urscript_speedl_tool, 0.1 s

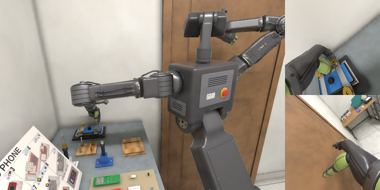R 516 -8 1128, 9 14 99, 97 20 -12, 96, tips 15 -12 123, 21 106 124, 4 106 125, -13 107 122, -28 104 102. L -316 515 1009, 0 100 -1, 7 -1 -100, 18, tips 15 -31 124, 24 -64 125, 6 -64 125, -11 -42 56, -22 -42 51. Base. Camera 578, -1 32 95, 100 2 0

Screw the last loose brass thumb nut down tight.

speedl(in_tool([0.000, 0.000, 0.000, 0.00, 0.00, 0.00]), a=5) # right
rq_move(0) # right
set_thumb([0.000, 0.000, 0.000]) # right
set_index([0.000, 0.000, 0.000]) # right
set_middle([0.000, 0.000, 0.000]) # right
set_ring([0.000, 0.000, 0.000]) # right
set_little([0.000, 0.000, 0.000]) # right
speedl(in_tool([-0.007, -0.007, -0.009, 0.01, 0.00, 1.02]), a=5) # left
rq_move(247) # left
set_thumb([0.000, 0.000, 0.000]) # left
set_index([0.000, 0.000, 0.000]) # left
set_middle([0.000, 0.000, 0.000]) # left
set_ring([0.000, 0.000, 0.000]) # left
set_little([0.000, 0.000, 0.000]) # left
set_base([0.000, 0.000, 0.00])
